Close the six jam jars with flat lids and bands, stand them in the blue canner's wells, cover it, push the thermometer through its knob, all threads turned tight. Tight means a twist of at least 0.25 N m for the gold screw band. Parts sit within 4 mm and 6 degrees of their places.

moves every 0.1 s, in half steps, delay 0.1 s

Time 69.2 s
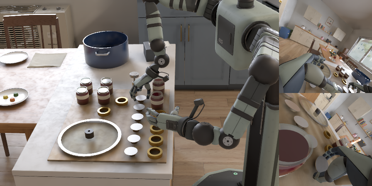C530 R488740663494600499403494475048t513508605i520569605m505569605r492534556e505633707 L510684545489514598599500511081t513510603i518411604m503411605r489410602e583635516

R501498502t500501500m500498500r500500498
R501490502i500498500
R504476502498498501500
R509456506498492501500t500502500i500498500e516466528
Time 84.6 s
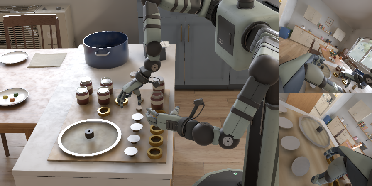C530 R481731627494600498403494475066t512500605i520578605m505578605r492534555e505629674 L510684545489514598599500511081t513510603i518411604m503411605r489410602e583635516

R530522473
R512512492
hold
hold
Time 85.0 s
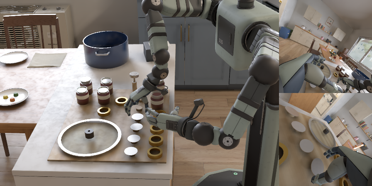C530 R485734623494600498403494475066t512500605i520578605m505578605r492534555e506632668 L510684545489514598599500511081t513510603i518411604m503411605r489410602e583635516

R501498502501500502500
hold
R501498502500500500500
R502500503
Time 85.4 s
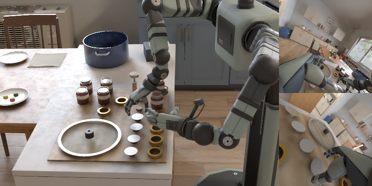C530 R485734623494600498403494475066t512500605i520578605m505578605r492534555e506632668 L510684545489514598599500511081t513510603i518411604m503411605r489410602e583635516

R502502503i500498500m500499500
R502514503t501504500i500495500m500495500
R499526503t501507500
R499528503t500509500i500495500m500495500
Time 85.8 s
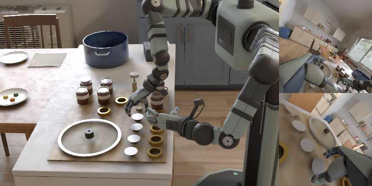C530 R485737623494600498403494475059t513503605i520574605m505575605r492534555e505634667 L510684545489514598599500511081t513510603i518411604m503411605r489410602e583635516

R501520502t500503500i500495500m500495500
Rt500503500m500495500
R501502502t500501500i500499500m500499500
Rt500502500m500500499r500500499
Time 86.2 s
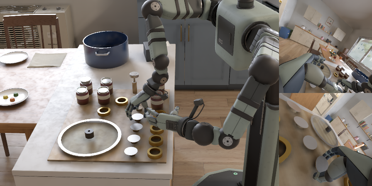C530 R485740623494600498403494475049t513508605i520570605m505570606r492534555e505637667 L510684545489514598599500511081t513510603i518411604m503411605r489410602e583635516

Rt500501500i500499500m500499500r500500501
Rr500500501
R502496503m500498500r500500499
R502490503m500499500r500500499
R500482504t500502500i500499500
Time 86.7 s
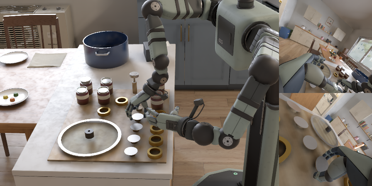C530 R485739623494600498403494475048t513509605i520569605m505569605r492534555e505636667 L510684545489514598599500511081t513510603i518411604m503411605r489410602e583635516

R494470513r500500499
R483458530
R465452561m500499500e492460572
R449454587i500499500
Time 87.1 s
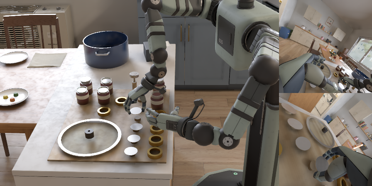C530 R481731629494600498403494475047t513509605i520569605m505569605r492534554e505629675 L510684545489514598599500511081t513510603i518411604m503411605r489410602e583635516

R438454607m500498500
R433454614
R432456615
R430460617e528480613
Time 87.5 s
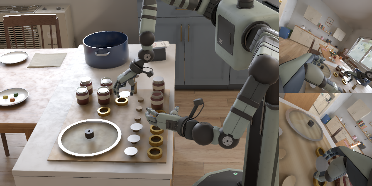C530 R467722652494600498403494475046t513509605i520568605m505569606r492534554e507620700 L510684545489514598599500511081t513510603i518411604m503411605r489410602e583635516

R432470615t500502500e530494602
R431478618e529504589
R436488611e522512564
R445498595e515516545
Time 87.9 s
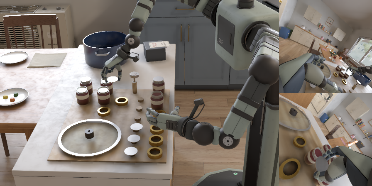C530 R453717676494600498403494475046t513509605i520568605m505569606r492534554e513620719 L510684545489514598599500511081t513510603i518411604m503411605r489410602e583635516

R463506564e506518525
R482508535e499514510
R495504515e497508499
R500500504e496506498
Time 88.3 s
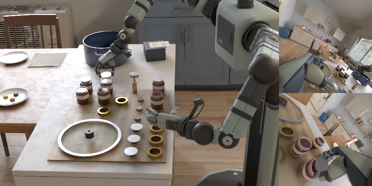C530 R447719685494600498403494475046t513509605i520568605m505569606r492534554e515622723 L510684545489514598599500511081t513510603i518411604m503411605r489410602e583635516

hold
hold
hold
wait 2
R500502500499500498500
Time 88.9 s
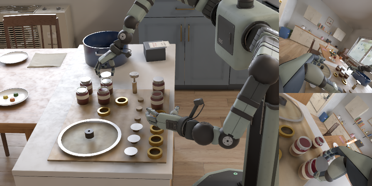C530 R447719685494600498403493475046t513509605i520568605m505569606r492534554e515622723 L510684545489514598599500511081t513510603i518411604m503411605r489410602e583635516

R500508500496500498500
R500518500493500497500
R500524500495500496500
R501522502
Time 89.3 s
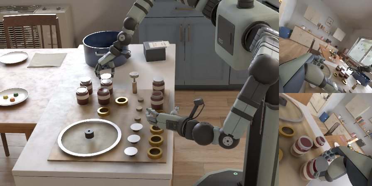C530 R447722685496600495403495475046t513509605i520568605m505569606r492534554e513625723 L510684545489514598599500511081t513510603i518411604m503411605r489410602e583635516

R501514502
R501506502498500501500
hold
hold
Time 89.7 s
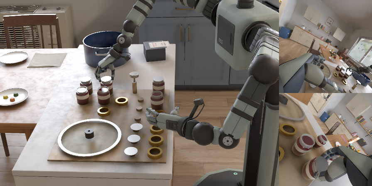C530 R447724685497600494403495475046t513509605i520568605m505568606r492534554e513626723 L510684545489514598599500511081t513510603i518411604m503411605r489410602e583635516

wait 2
Rt500502500
Rt500501500m500499500
Rt500499500i500501500m500501500
R501500502
Rt500499500i500502500m500502500
Rt500499500i500502500m500502500
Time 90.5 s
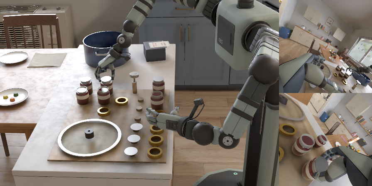C530 R447725685496600494403495475049t513508605i520569605m505569606r492534554e513626723 L510684545489514598599500511081t513510603i518411604m503411605r489410602e583635516

Rt500497500i500504500m500504500
Rt500493500i500508500m500508500r500500501
Rt500493500i500508500
Rt500496500
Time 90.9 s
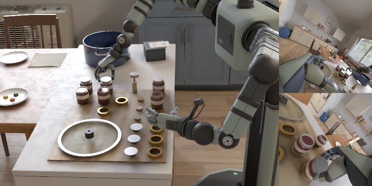C530 R447725685496600494403495475059t513503605i520575606m505575606r492534554e513626723 L510684545489514598599500511081t513510603i518411604m503411605r489410602e583635516

Rr500500501
hold
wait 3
R503492501
R503482498
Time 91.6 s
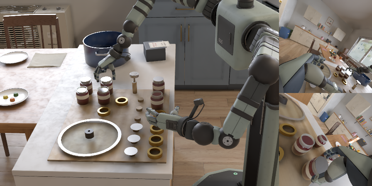C530 R447724685496600494403495475065t513501605i520578605m505578606r492534555e513626723 L510684545489514598599500511081t513510603i518411604m503411605r489410602e583635516

R509474487
R518470469
R531474434
R545484404503500501500
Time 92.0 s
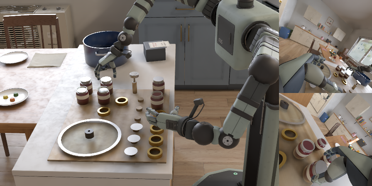C530 R450719677496600494403495475065t513501605i520578605m505578606r492534555e513622720 L510684545489514598599500511081t513510603i518411604m503411605r489410602e583635516

R556496383e473486425
R561504373e470496410
R562514374501500502500e470506395
R561522377e475514383
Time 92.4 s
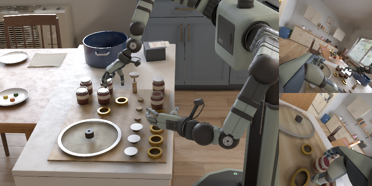C530 R462720652496600496403495475065t513501605i520578605m505578606r492534555e508620703 L510684545489514598599500511081t513510603i518411604m503411605r489410602e583635516

R562528374501500502500e480524373
R560530376501500502500e491532368
R560530376501500502500e503538367
R560528378501500502500e513544373
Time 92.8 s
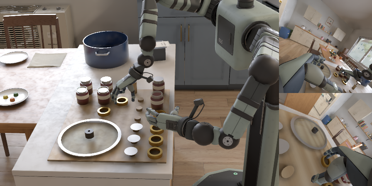C530 R473725629495600497403494475065t513501605i520578605m505578606r492534555e505623683 L510684545489514598599500511081t513510603i518411604m503411605r489410602e583635516

R554528389501500502500e522546386
R548532405e525550403
R533526436e522538434
R519520466501500502500e516526461
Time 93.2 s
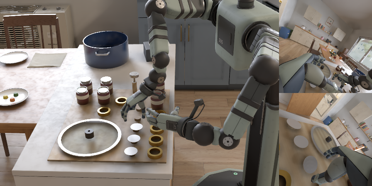C530 R484732605494600498403494475065t513501605i520578605m505578606r492534555e510634656 L510684545489514598599500511081t513510603i518411604m503411605r489410602e583635516

R508510490e506516484
R503502498500500500500
R499498503
hold
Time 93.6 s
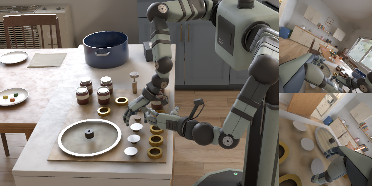C530 R484734603494600499403494475065t513501605i520578605m505578606r492534555e511636654 L510684545489514598599500511081t513510603i518411604m503411605r489410602e583635516

hold
hold
R502514503t500502500i500497500m500497500
R500528504t500505500i500493500m500495500
R501528502t500509500i500495500
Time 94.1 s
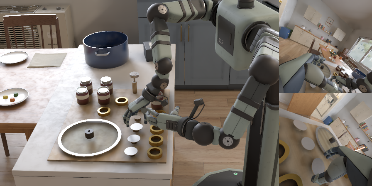C530 R485737604494600499403494475060t513502605i520575605m505575606r492534555e511638653 L510684545489514598599500511081t513510603i518411604m503411605r489410602e583635516

R501518502t500503500i500496500m500495500
Rt500503500i500496500m500495500
R502502503t500503500i500496500
Rt500503500
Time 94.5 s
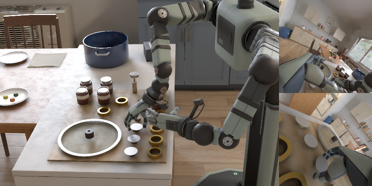C530 R484740604494600499403494475049t513508605i520570605m505570606r492534555e511640653 L510684545489514598599500511081t513510603i518411604m503411605r489410602e583635516

Rt500501500m500498500
Rr500500499
R501498502i500499500m500498500
R501492502t500501500r500500498
R500482504
R494470513
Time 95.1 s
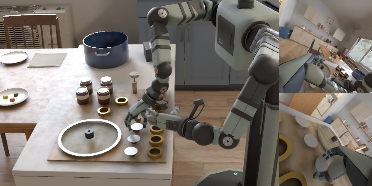C530 R484739604494600499403494475047t513508605i520568605m505568606r492534554e511639653 L510684545489514598599500511081t513510603i518411604m503411605r489410602e583635516

R485462529t500502500i500499500
R465460556
R447464584
R435466602
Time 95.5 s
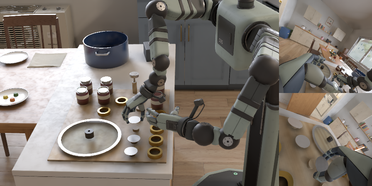C530 R479731611494600499403494475047t513509605i520568605m505568606r492534553e507631663 L510684545489514598599500511081t513510603i518411604m503411605r489410602e583635516

R430466612m500498500e481462607
R428466613e488470610
R426466614e496476608
R428466613
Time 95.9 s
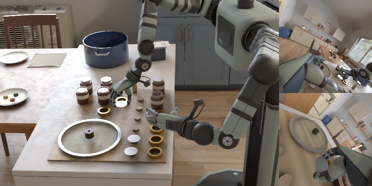C530 R464725634494600498403494475047t513508605i520568605m505568606r492534553e505623686 L510684545489514598599500511081t513510603i518411604m503411605r489410602e583635516

R430466612
R434474604
R445484588
R462494560
